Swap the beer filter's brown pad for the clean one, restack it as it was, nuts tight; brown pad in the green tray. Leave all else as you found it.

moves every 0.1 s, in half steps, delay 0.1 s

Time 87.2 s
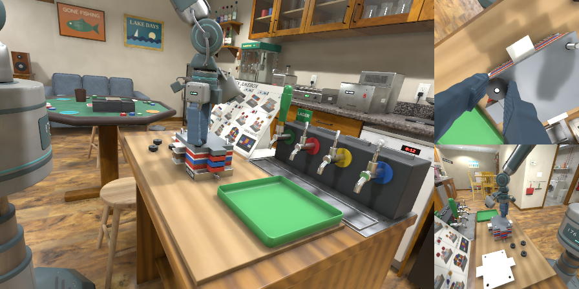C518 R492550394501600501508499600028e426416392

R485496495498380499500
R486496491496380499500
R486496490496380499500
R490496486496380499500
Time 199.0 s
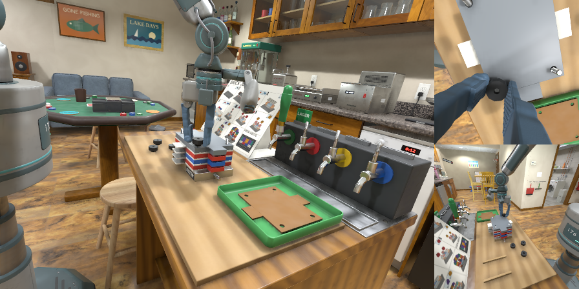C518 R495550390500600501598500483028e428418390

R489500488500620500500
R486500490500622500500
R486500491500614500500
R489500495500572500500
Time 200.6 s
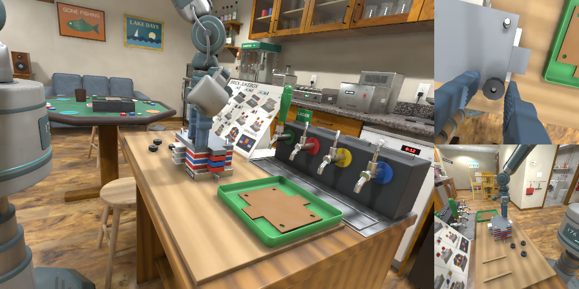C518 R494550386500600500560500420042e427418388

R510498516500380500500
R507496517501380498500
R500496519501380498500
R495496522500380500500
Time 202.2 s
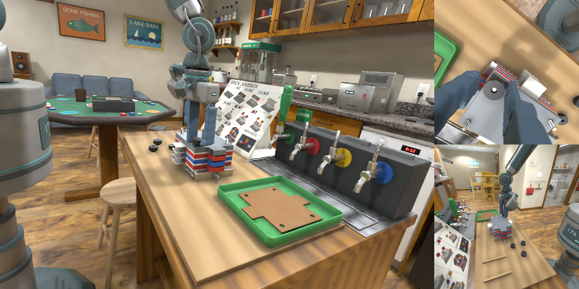C518 R487550392501600500411501546042e424414392

R493498481499380502500
R498496480498380499500
R502496482498380499500
R505496485498386499500
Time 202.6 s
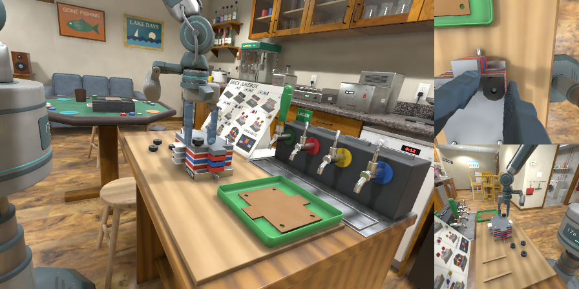C518 R487550389500600501405500470042e424414390

R509498486498396499500
R507498492498426499500
R504498501500466500500
R500498506500492500460
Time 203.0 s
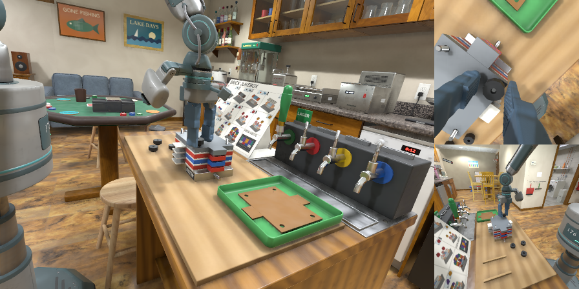C518 R489550386500600500442500418042e425415388

R499498504
hold
hold
hold
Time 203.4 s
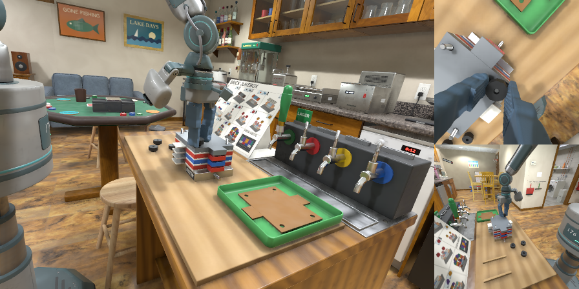C518 R490550387500600500443500418029e425415389

hold
R496496501500518500500
R492496504500552500500
R489496507501584498500
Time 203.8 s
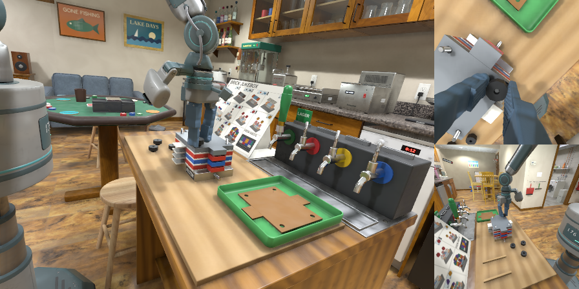C518 R489550387500600500435500424028e425415389

R490496512501606498500
R491496514502616501500
R495496515503620499500
R499496516503620499500
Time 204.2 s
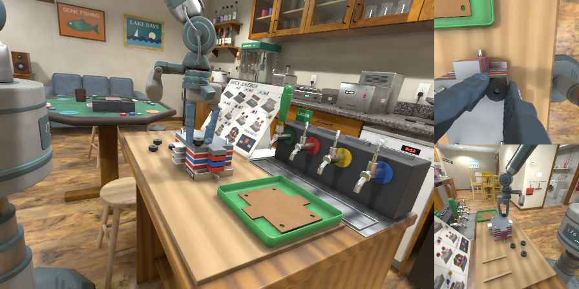C518 R488550390500600499400500493028e425414390

R502496515503620499500
R506496514503620499500
R509496513503620499500
R512496510501620498500
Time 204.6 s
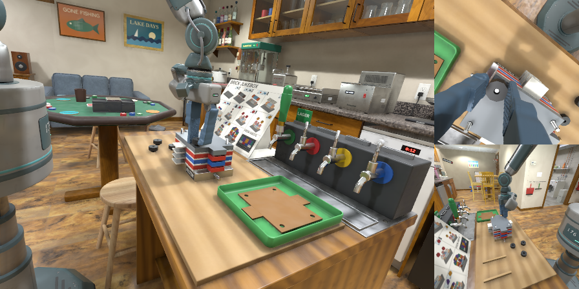C518 R489551393499600500432500573028e425415392

R513496506501620498500
R514496502501620498500
R515496498501620498500
R514496496501620498500
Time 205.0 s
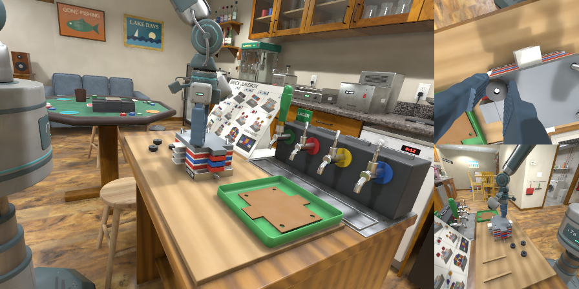C518 R492551394499600500515500599028e427416392

R513496491501620498500
R510496488501620498500
R508496488499620497500
R505496485499620497500
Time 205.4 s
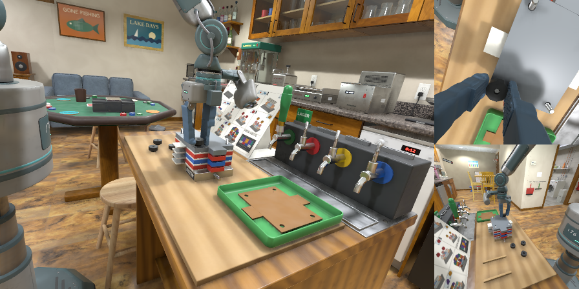C518 R495551392499600500592500539028e428418391

R501496484499620497500
R497496484498620499500
R495496484500620500500
R490496484500618500500
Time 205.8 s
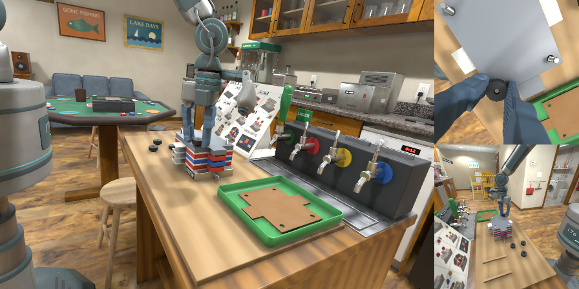C518 R495551389500600501593500463028e428418390

R487496488500618500500
R486496490500608500500
R487496494500588500500
R490496497500558500513
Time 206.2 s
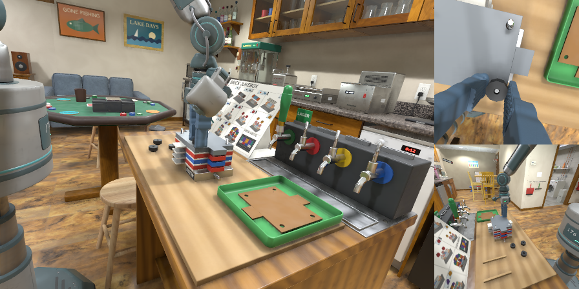C518 R493551387500600500535500406028e427417389

R494496498
R496496499500504500500
R496496499500500500500
hold
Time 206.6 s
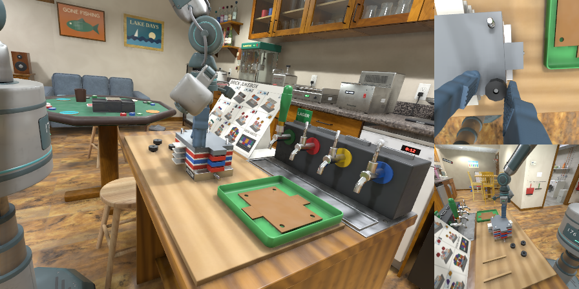C518 R492551386500600500518500402042e427416388

hold
hold
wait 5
R499496497500490500500
R501496496500472500500
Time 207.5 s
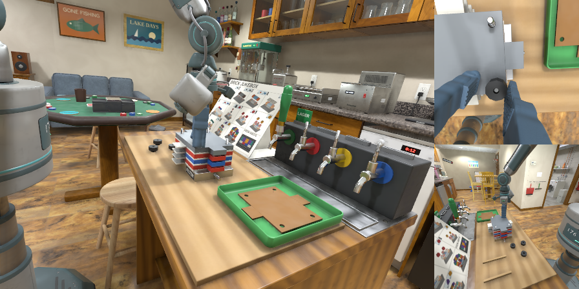C518 R492551386500600500518500402042e427416388

R508496500500436500500
R513496506498400499500
R513496512498384499500
R508498515500380500500
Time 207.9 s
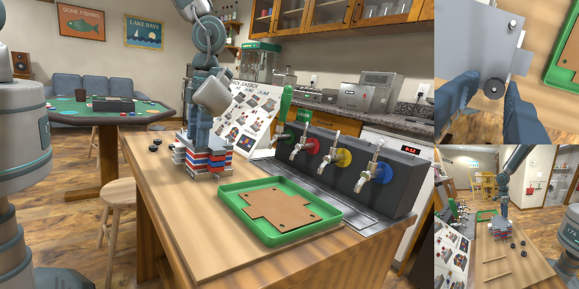C518 R494550386500600500559500419042e427417389

R505496518501380498500
R502496520501380498500
R498496520500380500500
R494498519500380500500
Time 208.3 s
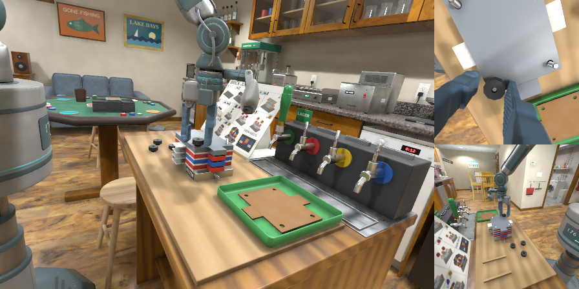C518 R496550390500600500600500507042e428418391

R488498517500380500500
R485496516501380498500
R481496513501380498500
R481496509500380500500
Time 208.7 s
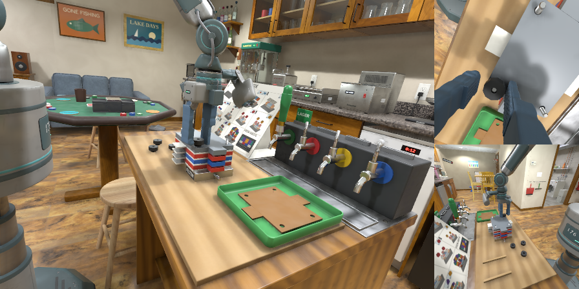C518 R494550394500600500557500582042e427417393

R478498504500380500500
R479498502500380500500
R478496495500380500500
R481496492498380499500
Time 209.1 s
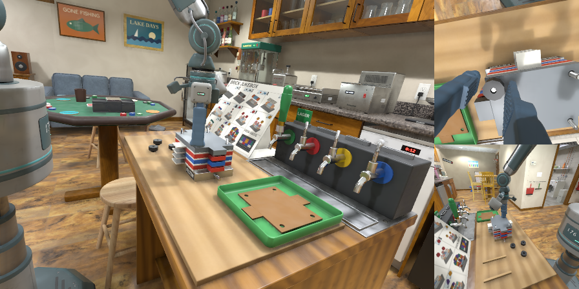C518 R490550395500600500471500596042e425415393

R483498488498380499500
R485498487499380502500
R488498484499380502500
R493496481500386500500
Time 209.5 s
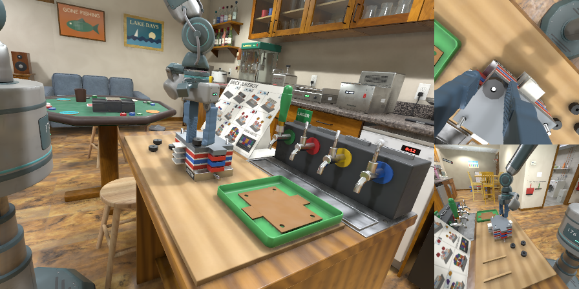C518 R487550392500600500412500547042e424414392

R496496486498416499500
R499496491498448499500
R501498498500476500500
R504498501500494500460
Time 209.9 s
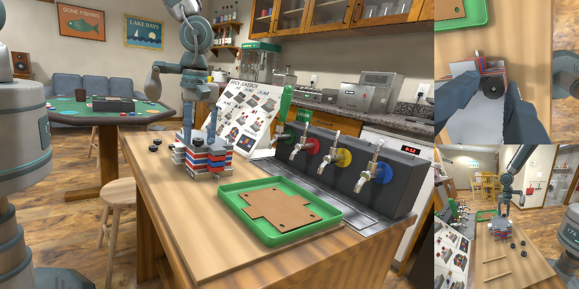C518 R487550389500600500401500485042e424413390

hold
hold
hold
R496496501500506500500
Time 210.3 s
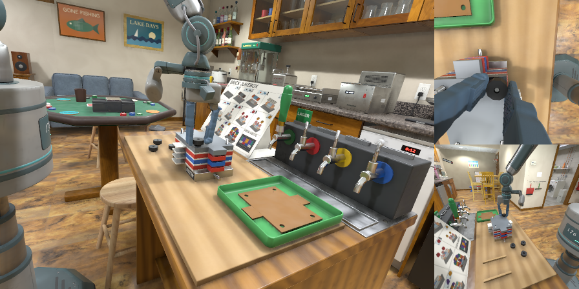C518 R488550390500600500402500482029e425414390

R496496505500540500500
R497496510500578500500
R498496514500604500500
R502496515500614500500
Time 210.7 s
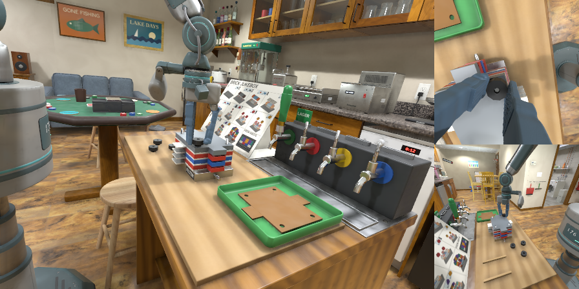C518 R488550391500600500401500511028e425414391

R504496514501620498500
R507496513501620498500
R508496509501620498500
R511496505501620498500
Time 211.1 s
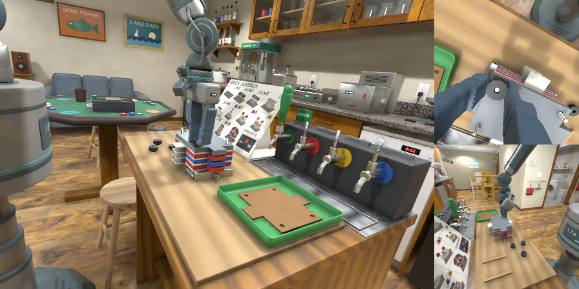C518 R490550393500600500454500589028e426415393

R510496503501620498500
R511496499501620498500
R509496497501620498500
R508496494501622498500
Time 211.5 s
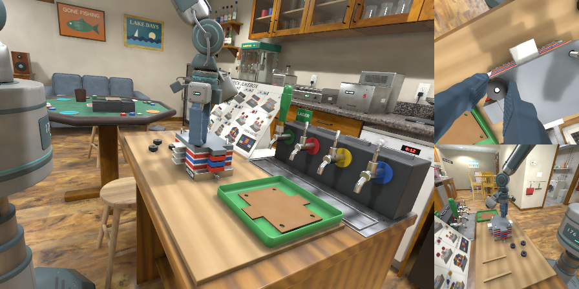C518 R493550393499600500530500595028e427417392

R507496492501622498500
R504496489501620498500
R502496488501620498500
R498496487501620498500
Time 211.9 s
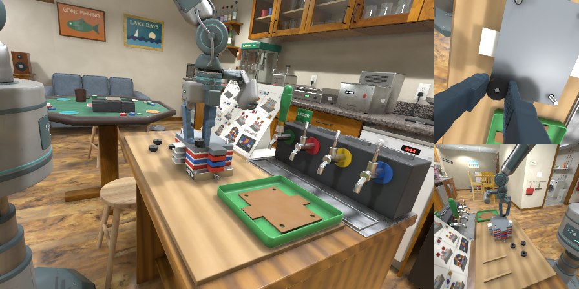C518 R495550391500600500593500536028e428418391

R496496486501622498500
R491496487500622500500
R489496488500620500500
R486496491500618500500
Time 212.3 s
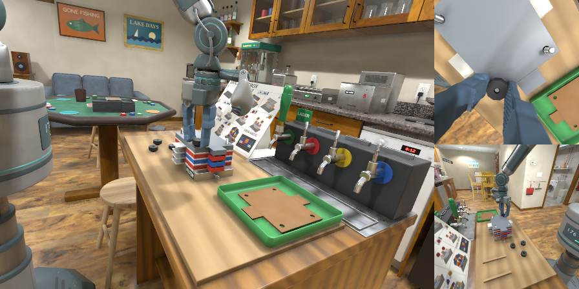C518 R495551388500600500586500449028e428418389

R487496494500606500500
R489496496500586500513
R492496500500550500500
hold
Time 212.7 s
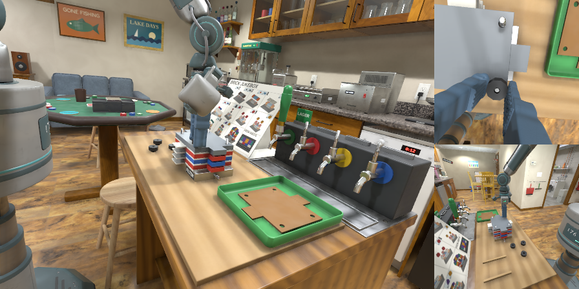C518 R492551387500600500525500403028e427417389

R496496501500502500500
hold
hold
R499496497500488500500
R504496495500472500500
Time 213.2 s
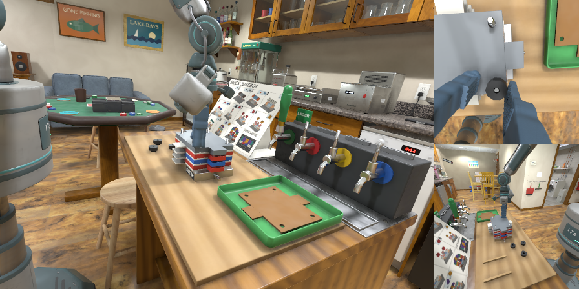C518 R492550386500600500518500402041e426416389

R509496499500436500500
R513498506500400500500
R510498514500384500500
R508498515500380500500
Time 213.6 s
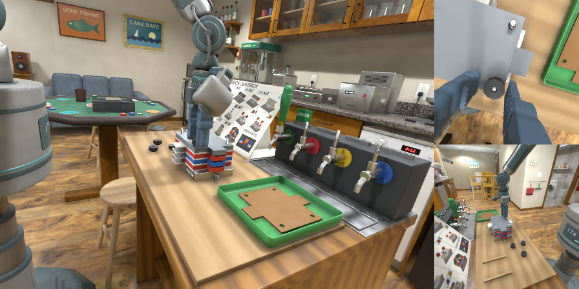C518 R495550387500600500568500426041e428418389

R505496516501380498500
R502496520501380498500
R498496520501380498500
R493496521498380499500
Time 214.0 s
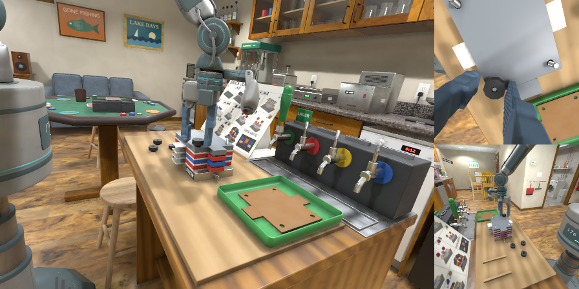C518 R496550390500600500600500507041e428418391

R488498517498380499500
R485498516500380500500
R484496512502380501500
R481496509500380500500
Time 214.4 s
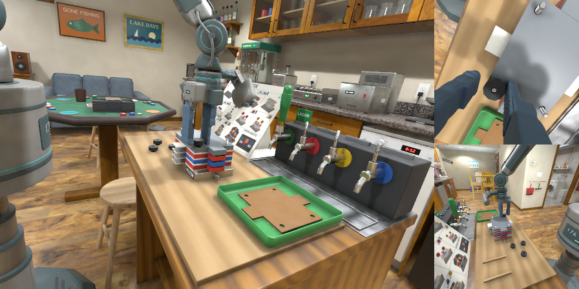C518 R494550394500600499566500575041e428418393

R478498504500380500500
R479498502500380500500
R478496495500380500500
R480496492500380500500
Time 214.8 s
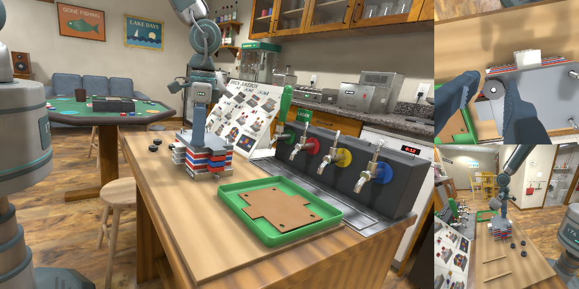C518 R490550395500600500471500596041e425415393

R481498488500380500500
R486498485500380500500
R490498484497380501500
R493496483497384501500
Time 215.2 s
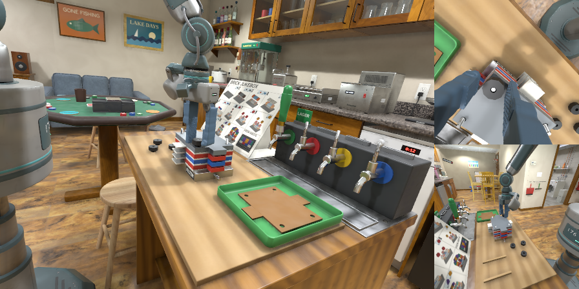C518 R487550392501600501412500547041e424414392

R496496486500410500500
R499496489500440500500
R501498496498470499500
R504498501498490499460
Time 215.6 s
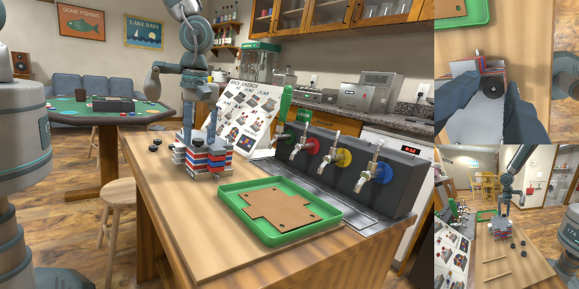C518 R487550389500600500402500479041e424414390

hold
hold
hold
R496496501500506500500
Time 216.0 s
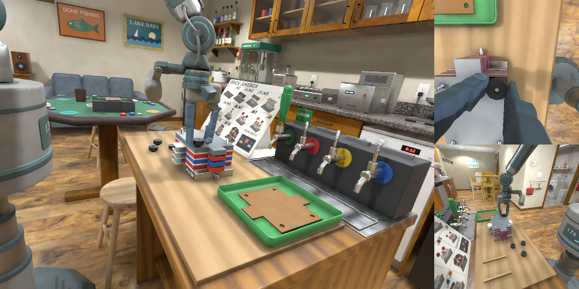C518 R488550389500600500403500477029e425414390

R494496505500532500500
R495498509501566498500
R498498512503594499500
R500496515503612499500
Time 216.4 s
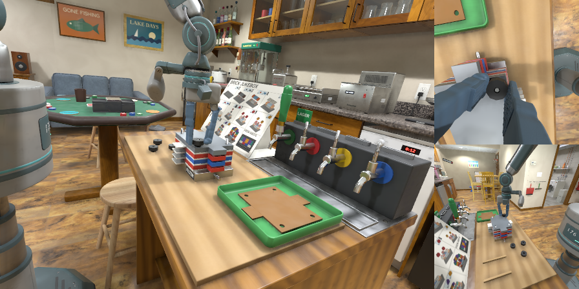C518 R488550390500600499400500501029e425414391

R504496514503620499500
R507496513503620499500
R507496511501620498500
R510496507501620498500
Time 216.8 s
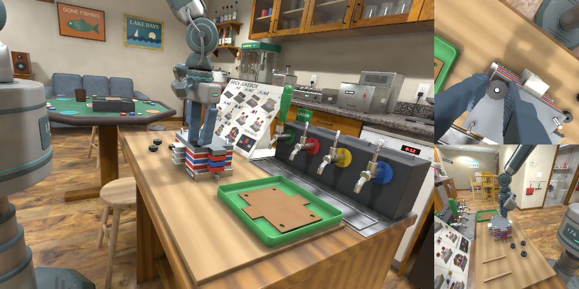C518 R490550393499600500445500583028e426415392

R511496505501620498500
R512496502501620498500
R511496497501620498500
R510496495501620498500
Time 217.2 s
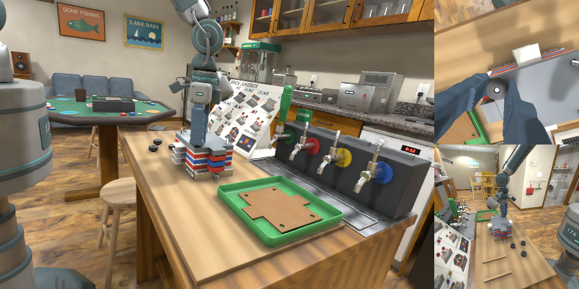C518 R493550393499600500530500595028e427417392

R509496492501620498500
R505496489499622497500
R504496489498622499500
R500496487500618500500
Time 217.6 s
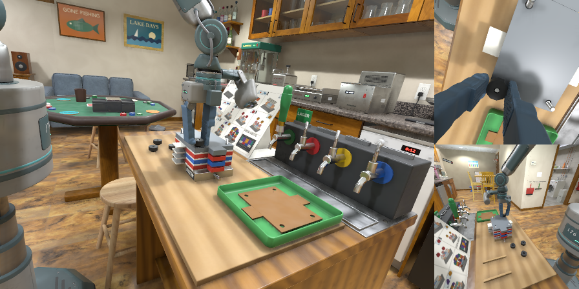C518 R495551392500600501589500547028e428418391

R497496489500596500500
R496496492500568500500
R497496495500538500500
hold
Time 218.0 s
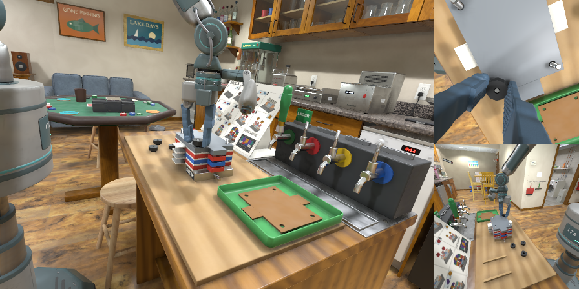C518 R495551389500600501598500480028e428418390

hold
hold
hold
R497496501500504500513
hold
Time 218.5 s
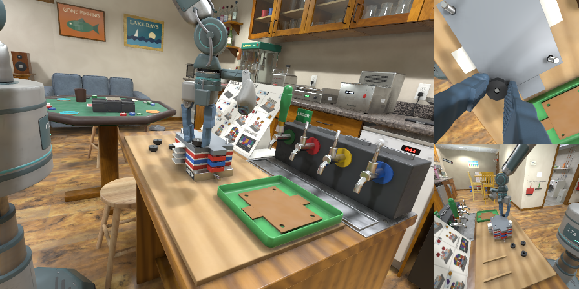C518 R495551389500600500597500474028e428418390

hold
hold
R498496499
R503492499
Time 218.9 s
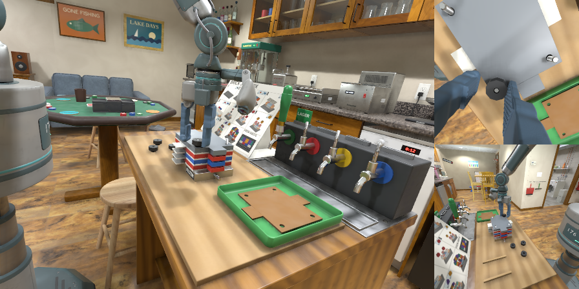C518 R495550389500600500596500473042e428418390

R503482499
R500468500
R488458517500482500500
R471454547498454499500
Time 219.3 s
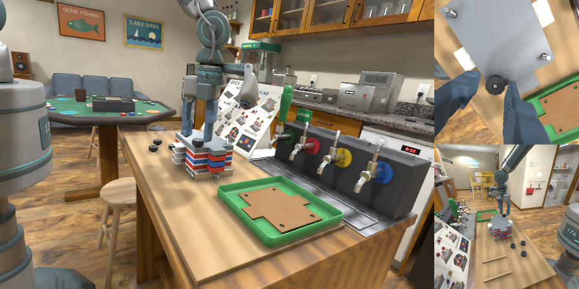C518 R495545390500600501597500477042e425415390

R452464579498434499500
R435480601500426500500
R426494609499424502500
R423498612499424502500
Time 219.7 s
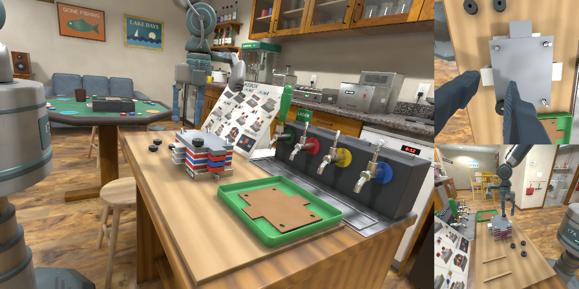C518 R485540407501600500597499523042e419408398

R421498612502424501500
R419498611502424501500
R418498609502424501500
R416498608501424503500
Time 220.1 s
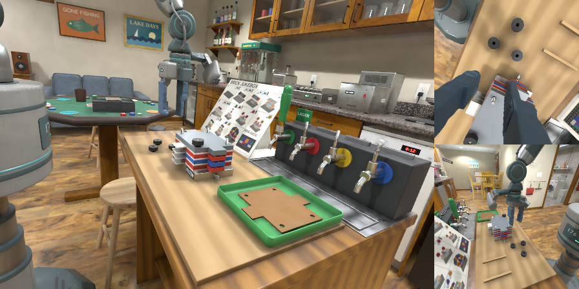C518 R469540431501600499570500572042e411403410

R418508602502420501500
R422530595502414501500
R439560569499412502500
R462594534499416502500
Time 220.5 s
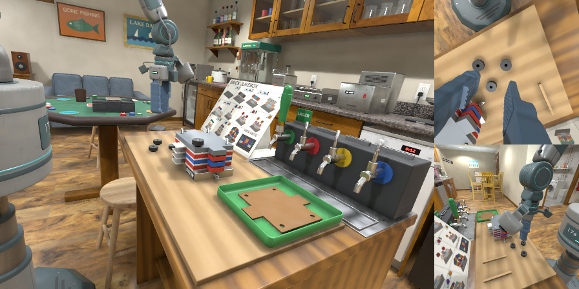C518 R451547453501600499507501600042e405404426

R481602507502430501500
R490580497504450501500
R493546496502470501500
hold
